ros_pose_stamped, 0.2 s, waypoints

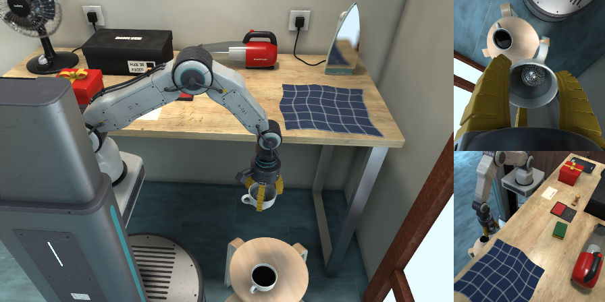R 95 -483 737, 0 0 -100, 64 76 0, 82. Camera -616 -419 1521, 76 5 -65, 7 -100 0
pose: {position: {x: 0.0949, y: -0.4826, z: 0.7366}, orientation: {x: 0.343, y: 0.939, z: 0.001, w: 0.000}}
gripper: {position: 0.0817}

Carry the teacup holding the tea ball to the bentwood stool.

pose: {position: {x: 0.0881, y: -0.4866, z: 0.6857}, orientation: {x: 0.396, y: 0.918, z: 0.002, w: 0.000}}
gripper: {position: 0.0686}
